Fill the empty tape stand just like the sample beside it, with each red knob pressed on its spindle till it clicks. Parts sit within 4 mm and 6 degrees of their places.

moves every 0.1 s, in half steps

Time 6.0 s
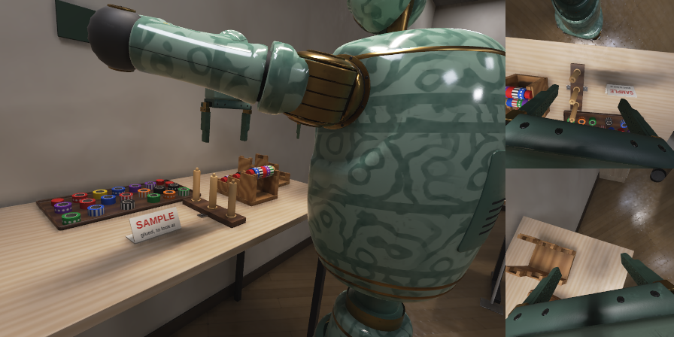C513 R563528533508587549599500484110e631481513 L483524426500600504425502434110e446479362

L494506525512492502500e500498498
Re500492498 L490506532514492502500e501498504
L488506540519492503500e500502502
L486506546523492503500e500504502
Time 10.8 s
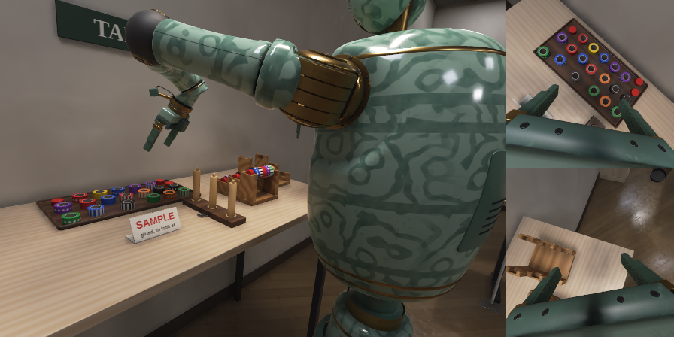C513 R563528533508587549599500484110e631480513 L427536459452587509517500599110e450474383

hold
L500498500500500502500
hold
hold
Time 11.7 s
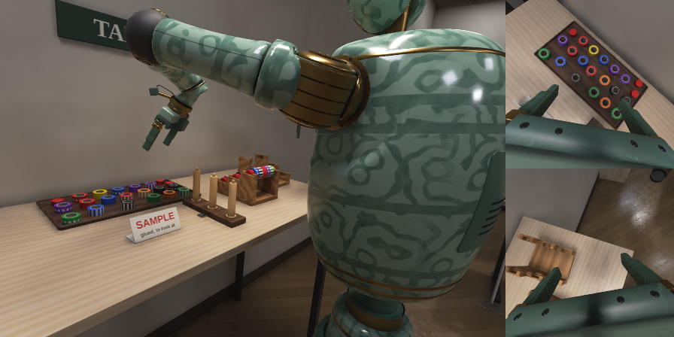C513 R563528533508587549599500484110e631481513 L427536458450586509517500599110e450474383

R500498500e498512502 L500498500e495514497
Re498510502 L500494500e497510496
Re498514502 Le498512498
Re499516504 Le498514498
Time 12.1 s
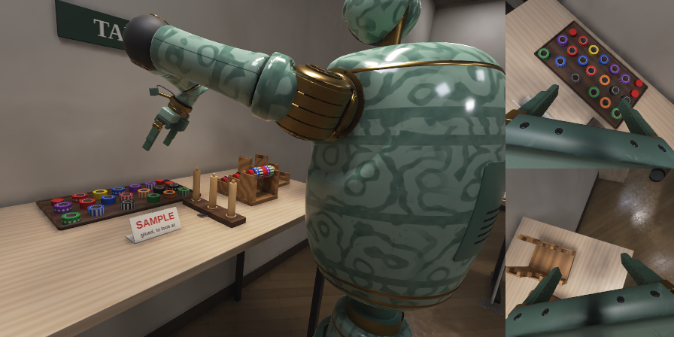C513 R563528533508587549599500483110e631484513 L427536458451587509517500599110e449477382

Re499518504 L498496500e496518499
Re499518504 L500494500e496520499
Re497520505 Le496520499
Re497522505 Le496522499
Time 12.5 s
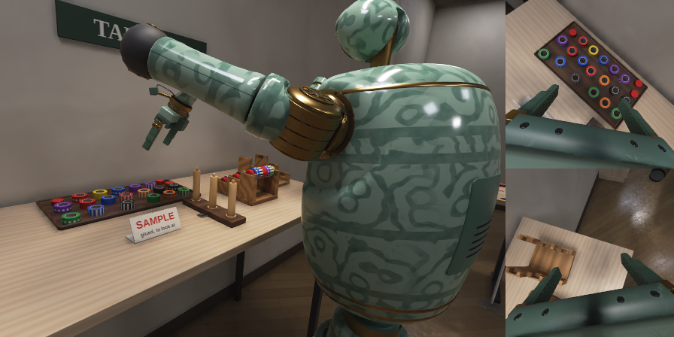C513 R563528533508587549599500483110e631488514 L427536458451586509517500599110e448481382

Re497522505 Le496520499
Re496518503 Le496520501
Re496518503 Le496520501
Re494520503 Le496522501
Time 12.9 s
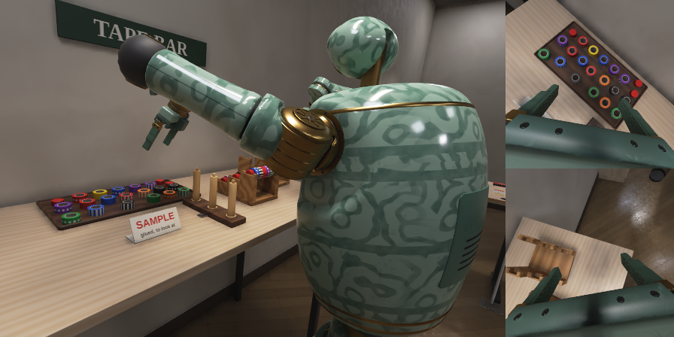C513 R563528533508587549599500483110e630492515 L427536458451586509517500599110e447485381

Re494520503 Le496522503
Re494518503 L500500500e498520502
R500498500e494518503 Le498520502
R500500500e494518503 Le498522502
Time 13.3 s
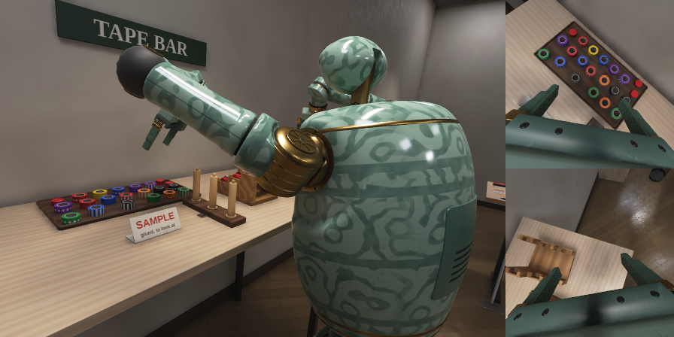C513 R563528533508587549599500483110e629496515 L427536458451586509517500598110e447490381

Re494518501 L500500500e498522502
Re494516501 Le499520504
Re496512501 Le499516504
R500500498e496508501 L500498500500498500500e498510502
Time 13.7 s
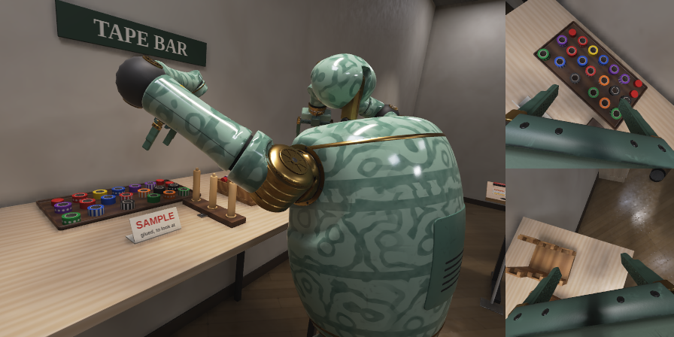C513 R563528533508587549599500483110e628500516 L427536459451586509517500598110e446494382

Re496508501 Le498508502
R500502500 L500502500
hold
hold
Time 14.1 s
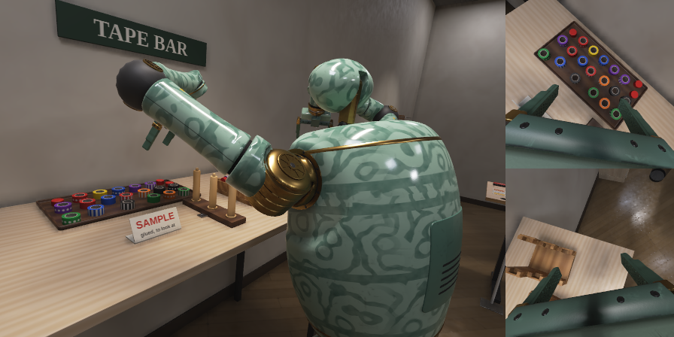C513 R563528533508587549599500483110e628501516 L427536459451587508517500599110e446495382

hold
hold
hold
hold
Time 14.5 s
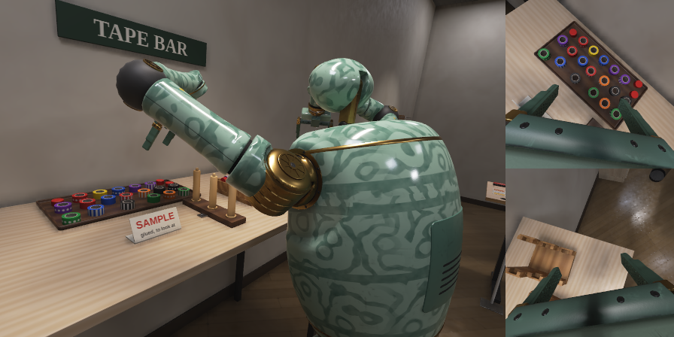C513 R563528533509587549599500483110e628501516 L427536459451587508517500599110e446495382

L505510507500496500500
L511522519500490498460
L520542538500480498460
L526558553500470498460
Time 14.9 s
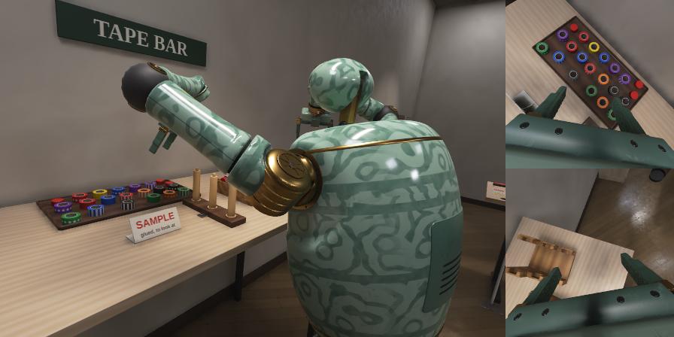C513 R563528533509587549599500483110e628501516 L429541463451587504509500600070e447496389

L531570564500464498480
L534574570502462498500
L534574570502460500500
L534572566500462502500
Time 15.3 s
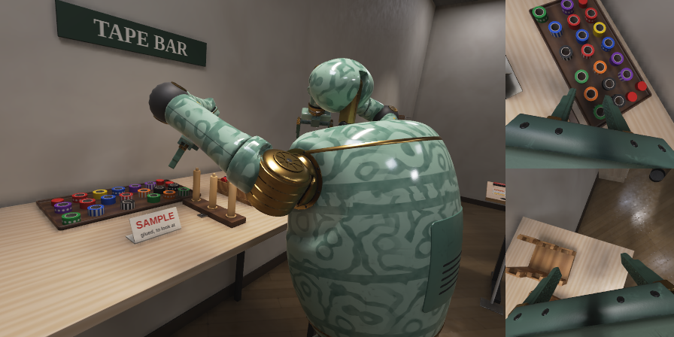C513 R563528533509587549599500483110e628501516 L435554475453588492484500599050e453504411

L531564558501468504500
L525552549501474504500
L517536534500480502500
L511522521500488502500
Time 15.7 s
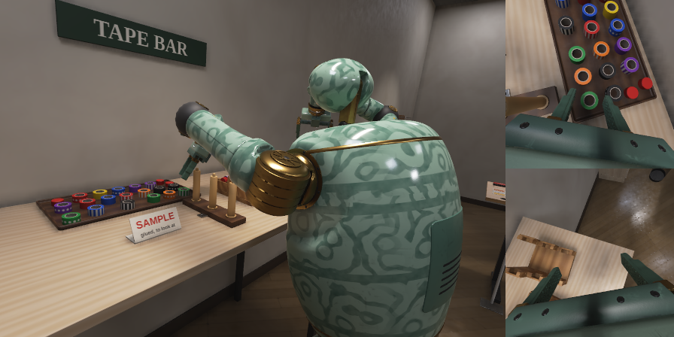C513 R563528533509587549599500483110e628501516 L441568488455587480460501592050e462513427

hold
hold
L500498500
hold
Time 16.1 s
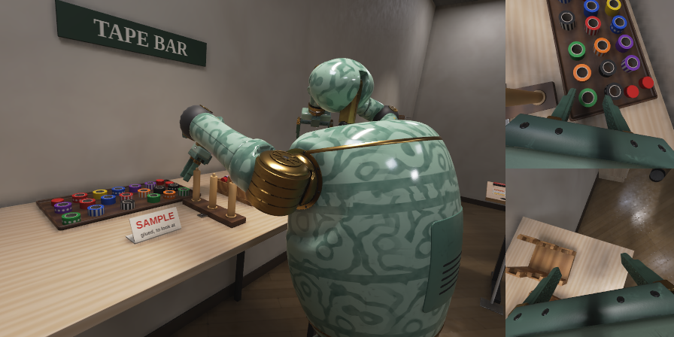C513 R563528533509587549599500483110e628501516 L442569489455587479458500591050e464514429

hold
hold
L500498498
hold
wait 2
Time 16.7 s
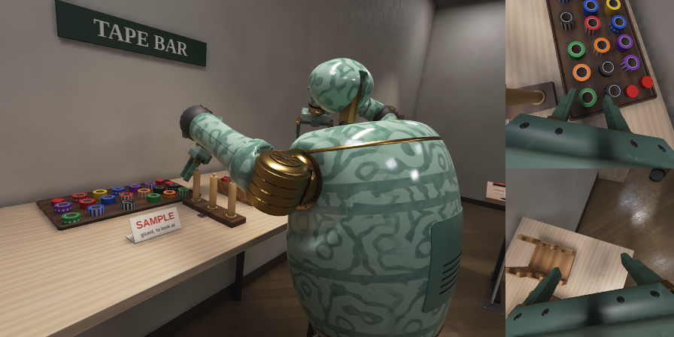C513 R563528533509587549599500483110e628501516 L442569489455587479459500591050e464514429

L500512498
L498530498
L498548498
L500556498
